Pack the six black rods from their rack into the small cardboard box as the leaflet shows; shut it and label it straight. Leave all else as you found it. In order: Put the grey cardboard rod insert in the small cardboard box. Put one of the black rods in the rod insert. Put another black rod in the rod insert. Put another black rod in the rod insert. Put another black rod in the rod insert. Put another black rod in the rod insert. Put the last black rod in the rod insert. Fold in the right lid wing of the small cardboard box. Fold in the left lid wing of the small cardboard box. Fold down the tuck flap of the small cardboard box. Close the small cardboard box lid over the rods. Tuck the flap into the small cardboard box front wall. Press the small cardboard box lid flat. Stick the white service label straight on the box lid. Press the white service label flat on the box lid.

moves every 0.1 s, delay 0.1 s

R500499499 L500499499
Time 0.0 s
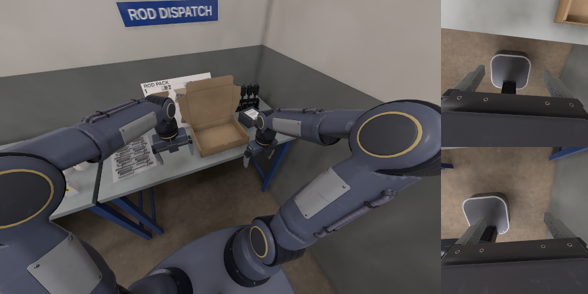C548 R539632352500600500591500541110e562533289 L454616342500600500591500541110e434537269 E477548

R500497499 L499497499
R500491499e500491501 L499491499e500491500
R499482499e500482501 L499482498e500482500
R499475499e500477500 L500475498e500477500
R499472498e500478498 L500473498e500478499
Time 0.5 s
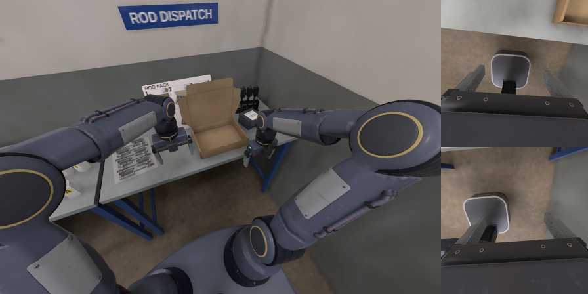C548 R539632352500600500591500541110e562534288 L454615342500600500591500541110e434538268 E477548

R500473498e500478497 L500474499e500479500
R500475499e500478499 L500476499e500478500
R500478499e500478501 L499478499e500478501
R500479499e500478502 L499479499e500478501
R499480499e500478503 L500480499e500478501
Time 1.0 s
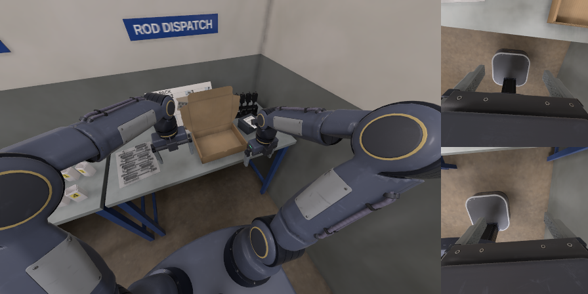C548 R539631352500600500591500541110e562534288 L454614342499600500591501541110e434538268 E477548

R499486499e499480504 L500486499e500481502
R500494499
hold
hold
hold
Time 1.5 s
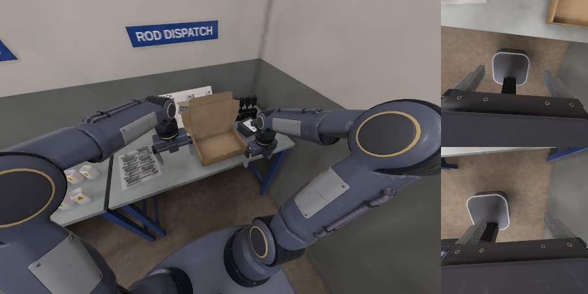C548 R539632352500600500591500541110e562533289 L454616342499600500591501541110e434537269 E477548

L500498498
L498498496
L491499489
L485499482
L482499478
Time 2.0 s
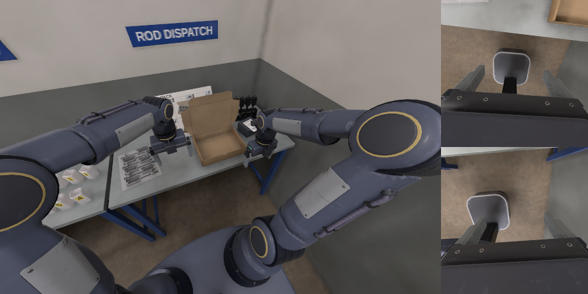C548 R539632352500600500591500541110e562533289 L452616339499600500591501541110e433536267 E477548

L482499477
L481499477
L481499477
L481500477
L482500478
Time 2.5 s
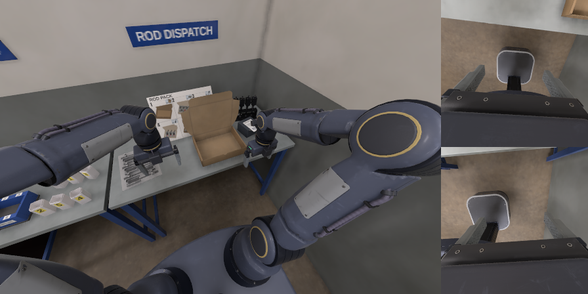C548 R539632352500600500591500541110e562533289 L443616328500600500591500541110e428533256 E477548

L483499479
L485499481
L492499489
hold
hold
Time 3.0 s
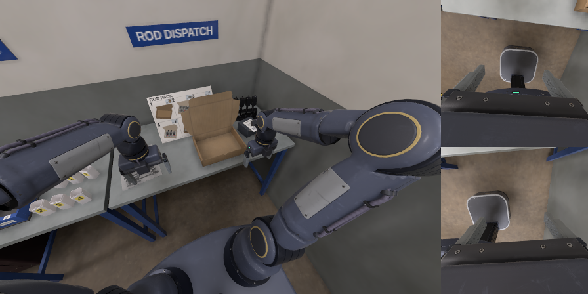C548 R539632352500600500591500541110e562533289 L436616320500600500591500541110e424532247 E477548

hold
R500499498 L500499498
hold
B503503501
B510509503
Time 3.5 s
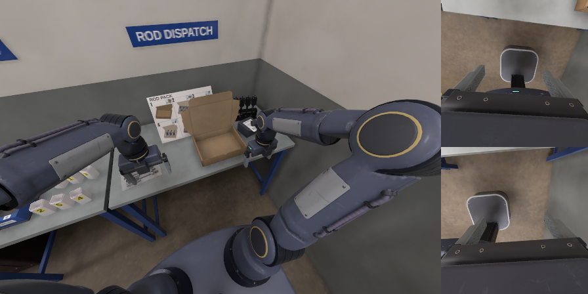C548 R539632352500600500591500541110e562533289 L436616320500600500591500541110e424532247 E477548

B519518506
B528527509
B535535512
B541540513
B546545515
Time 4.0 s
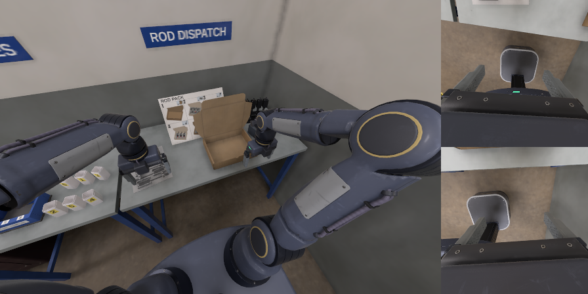C548 R538632352500600500591500541110e564533287 L436616320499600500591501541110e426532246 E477548

B548547516
B549548516
B547546515
B545544515
B541540514
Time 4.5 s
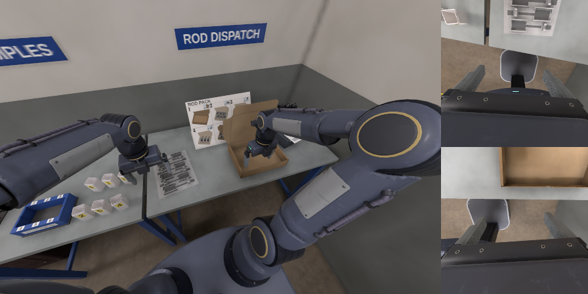C548 R539632352500600500591500541110e565533287 L436616320500600500591500541110e427532246 E477548

B534532511
B526525508
B516516505
B508508503
hold
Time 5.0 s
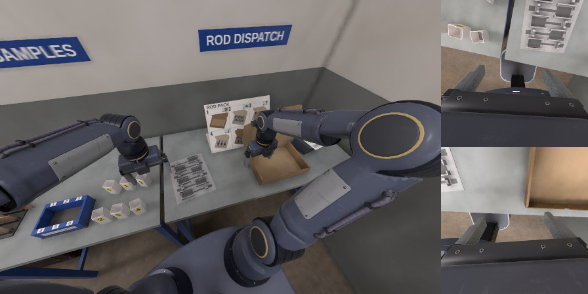C548 R539632351500600500591500541110e563533288 L437616320500600500591500541110e425532246 E477548

hold
hold
hold
hold
hold
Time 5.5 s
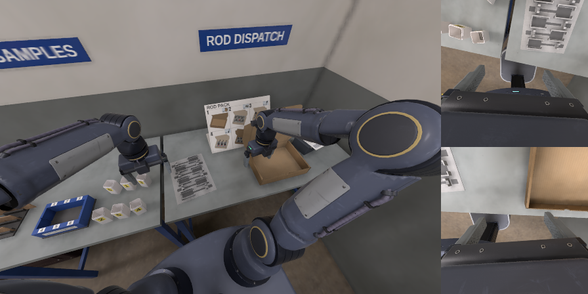C548 R539632352500600500591500541110e562533289 L436616320500600500591500541110e424532247 E477548

hold
R487505502500508500460
R473510505500515500460
R465513506500518500460
R466513506500518500500
R468512505501518500460
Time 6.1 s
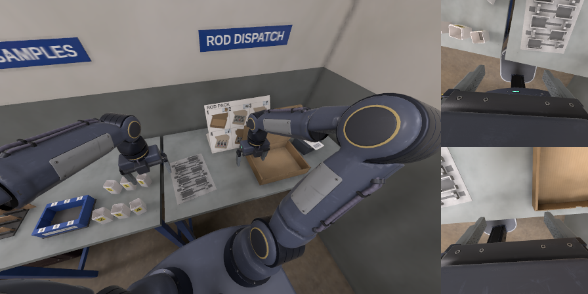C548 R530636353500600499597500525106e559534295 L436616320500600500591500541110e424532247 E477548

R468512506501519500470
R468512506501518501500
R468512506500518501500
R468512506500518500500
R468512506500518500500
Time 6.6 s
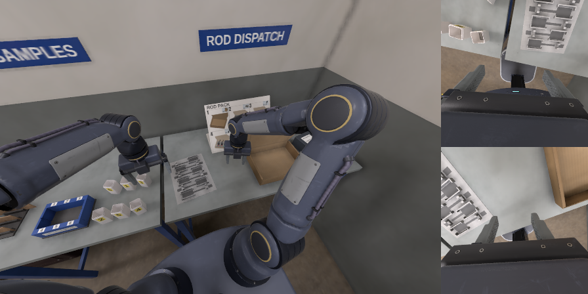C548 R513643357500600500600500493062e551536307 L436616320500600500591501541110e424532247 E477548

R467513506501518501500
R466513506501519501500
R467513506500519500500
R467513506500519500500
R467513506500519500500
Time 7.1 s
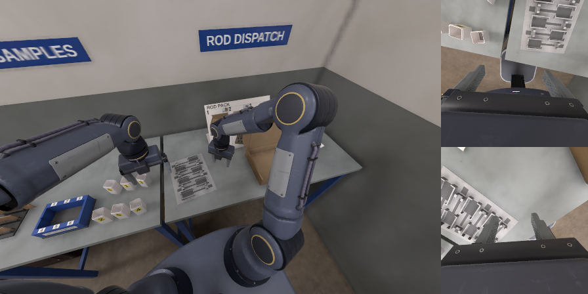C548 R496649360500600500592500461062e538540317 L436616320500600500591500541110e424532247 E477548

R467512506501519501500
R468512506501518501500
R469512506501517500500
R469512506500517500500
R468512506500518500500
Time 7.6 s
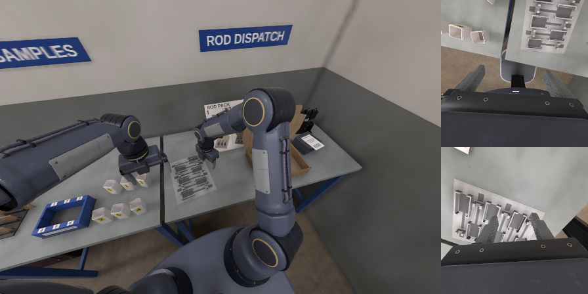C548 R480656363500600500574500433062e523545323 L436616320500600500591500541110e424532247 E477548

R468512506500519500500
R468512506501518501500
R469512506501518501500
R470512506501517501500
R481507503500510500500
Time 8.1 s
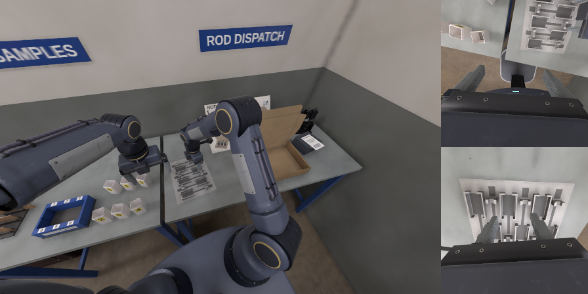C548 R463663366500600500549500413062e507553326 L436616320500600500591500541110e424532247 E477548

R493502500500504500500
hold
hold
hold
hold
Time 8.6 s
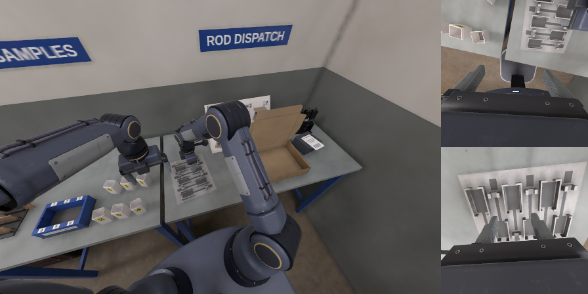C548 R458665367500600500540500409062e503556326 L437616320500600500591500541110e424532247 E477548

hold
R501499499
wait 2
R501510500
R502521500
R502527500
R501526499
R501523499
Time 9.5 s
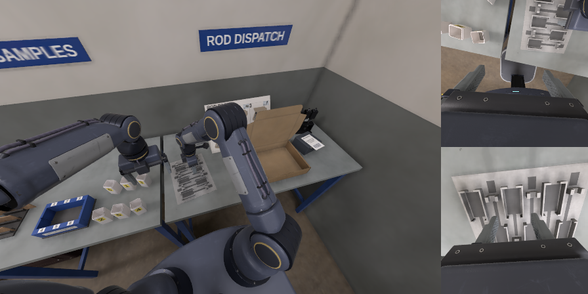C548 R459672367500600500540500409062e501559328 L436616320500600500591500541110e424532247 E477548

R501520500
R501511500
hold
R500499499
R500499499500500500460
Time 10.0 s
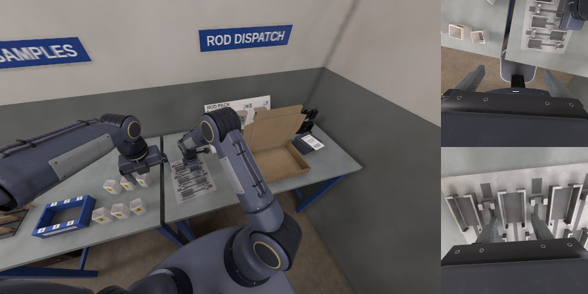C548 R459680368500600500541500409062e498564331 L437616320500600500591500541110e424532247 E477548

R500499499500500500460
R500499499500500500460
R500499499500500501460
R501499499500500501460
R501499499500500500490
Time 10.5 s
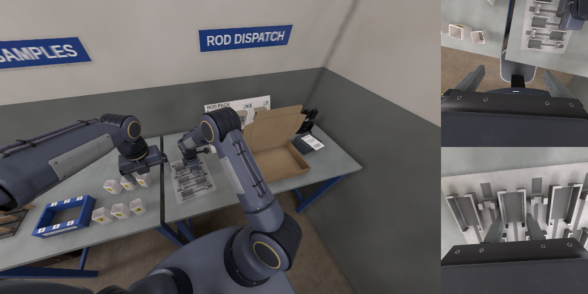C548 R459680367500600500541500409042e498564331 L437616320500600500591500541110e425532247 E477548

R501498499501500500490
R500488499501500500490
R500477499e510489496
R500472499e512487495
R501474500e509488495
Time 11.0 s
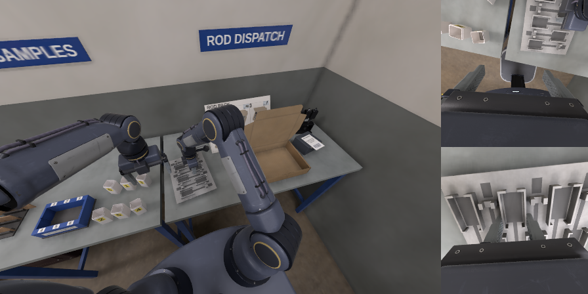C548 R459674367500600501541501409042e500561330 L437615320500600500591500541110e425532247 E477548

R501483500e504493496
hold
hold
R500499499
R503499498500499500500
R516496498500493500500
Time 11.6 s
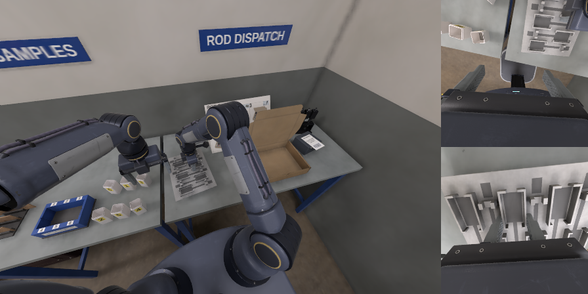C548 R459669367500600501541500409042e502558328 L436615320500600500591500541110e424532247 E477548

R530492499501488499500
R539490500501485499500
R539490499501485498500
R538491500501486498500
R537490500501486498500
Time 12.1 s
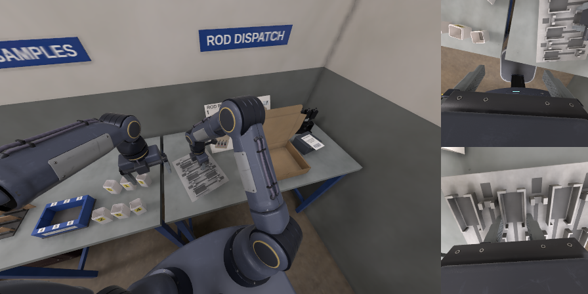C548 R473665368501600502558501418042e512552327 L436615320500600500591500541110e424532247 E477548

R539490500501485498500
R538490500502485498500
R538491499502485498500
R537491499501485498500
R537492498501485499500
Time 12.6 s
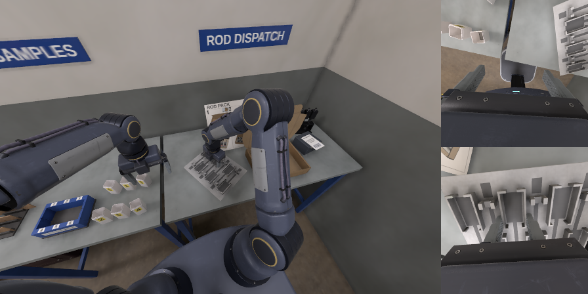C548 R492661368503600506577501436042e526546324 L436615320500600500591500541110e424532247 E477548

R538492498502485499500
R538493497502485499500
R537493496501485499500
R538493496501485499500
R538494497502485499500
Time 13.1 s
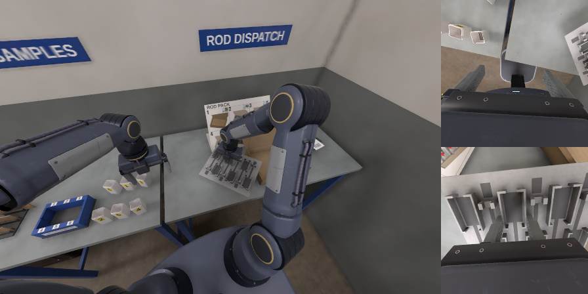C548 R511657368503600509592501460042e540541319 L436615320500600500591500541110e424532247 E477548

R538494497502485499500
R538494498502485500500
R538494499502486500500
R537495501502487500500
R538495503502487499500
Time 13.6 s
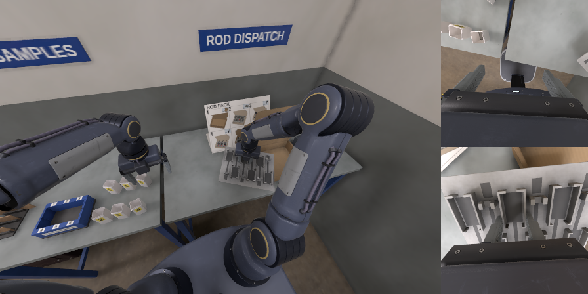C548 R530655368500599513599502485042e553539312 L436615320500600500591500541110e424532247 E477548

R537495505502487499500
R538495507502487499500
R538495509502488500500
R538495512503489500500
R537495514503490499500
